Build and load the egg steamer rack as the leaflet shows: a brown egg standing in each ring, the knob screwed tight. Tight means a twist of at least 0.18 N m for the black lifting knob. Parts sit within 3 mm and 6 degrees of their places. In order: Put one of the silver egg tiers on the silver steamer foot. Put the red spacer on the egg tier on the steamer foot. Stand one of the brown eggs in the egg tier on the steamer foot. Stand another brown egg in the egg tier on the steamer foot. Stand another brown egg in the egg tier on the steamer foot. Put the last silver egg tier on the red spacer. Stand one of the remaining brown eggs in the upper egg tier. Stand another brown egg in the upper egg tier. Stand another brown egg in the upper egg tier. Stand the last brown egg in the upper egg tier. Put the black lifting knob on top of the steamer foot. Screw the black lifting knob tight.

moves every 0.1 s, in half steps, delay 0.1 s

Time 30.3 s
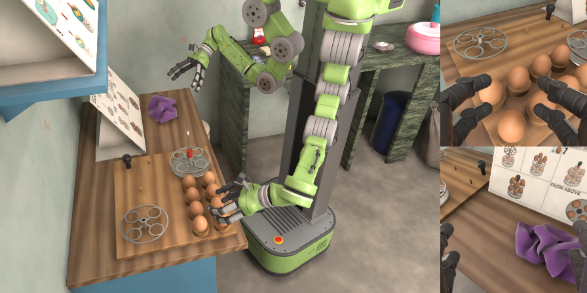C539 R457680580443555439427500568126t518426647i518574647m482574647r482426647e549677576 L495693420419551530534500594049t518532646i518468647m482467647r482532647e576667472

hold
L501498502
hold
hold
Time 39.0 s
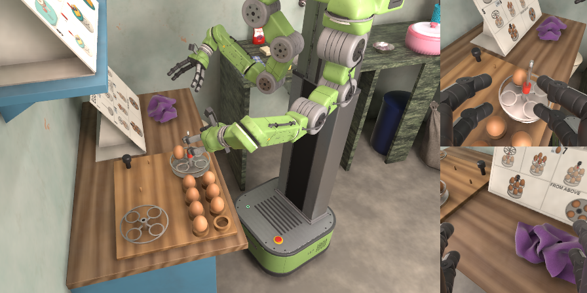C539 R457680580443555439427500568126t518426647i518574647m482574647r482426647e549677576 L480667461444555562575500567049t518533647i518468647m482468646r482532647e565654477

L537572453499514498500
L525582469498510497500
L514578485
L506564495497502500500
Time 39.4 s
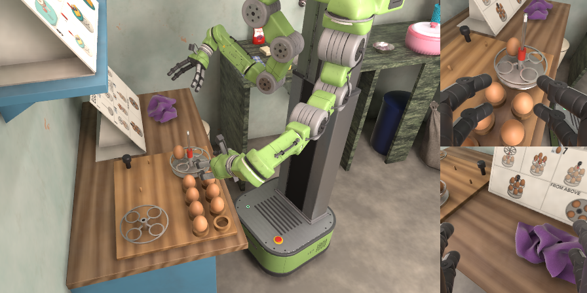C539 R457680580443555439427500569126t518426647i518574647m482574647r482426647e549677576 L488682450452555569582500557049t518533647i518468647m482468646r482532647e563655469

L503546500
L501526502
L501510502
hold
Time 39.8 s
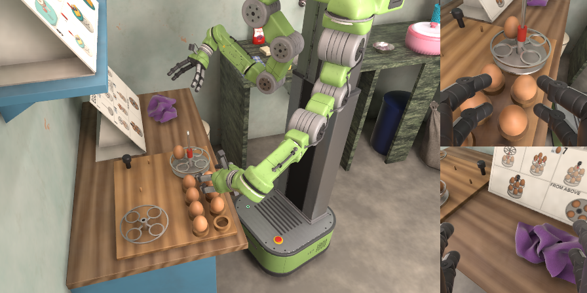C539 R457680580443555439427500569126t518426647i518574647m482574647r482426647e549677576 L489693449453556569583500556049t518533647i518468647m482468646r482532647e563659468

hold
hold
L501508502
L501518502
L501528502
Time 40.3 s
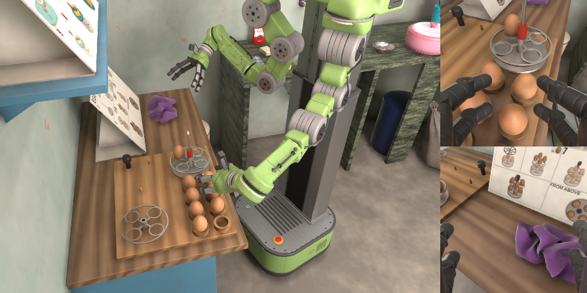C539 R457680580443555439427500569126t518426647i518574647m482574647r482426647e549677576 L489695449453556568583500556049t518533647i518468647m482468646r482532647e564660468

L501532502
L501526502
L501518502t500497500i500503500m500502500r500497500
L501510502t500492500i500509500m500508500r500491500
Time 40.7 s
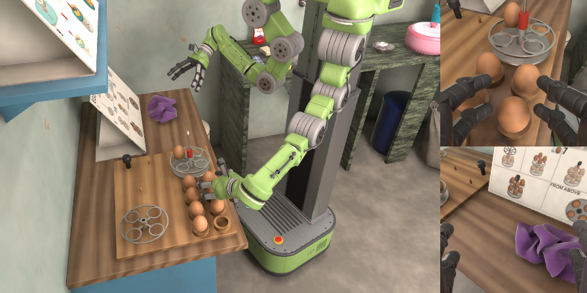C539 R457680580443555439427500569126t518426647i518574647m482574647r482426647e549677576 L488701449453556569583500556049t518533647i518468647m482468646r482532647e563662468

Lt500488500i500512500m500511500r500488500
L501500502t500488500i500512500m500511500r500488500
Lt500495500i500506500m500499500r500500499
Li500502499m500503499r500495498
